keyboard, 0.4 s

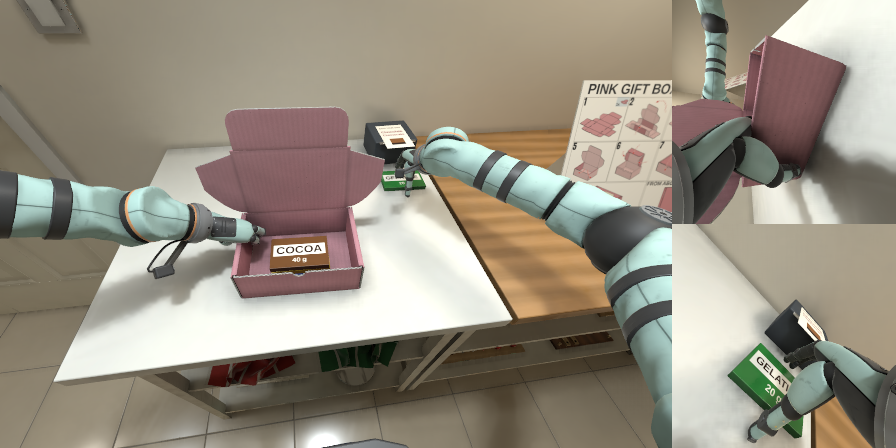R 187 443 567, -2 99 16, -10 -16 98, 81, tips 13 -10 103, 17 88 105, 3 89 105. L -166 440 352, 2 86 50, -100 6 -6, 5, tips 13 -28 104, 18 -45 105, 4 -46 104. Base. Head -8 38. Camera 1323, 2 74 67, 100 -2 0

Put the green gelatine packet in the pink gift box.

R> a1 f8 w6 k6 x1 L> x5
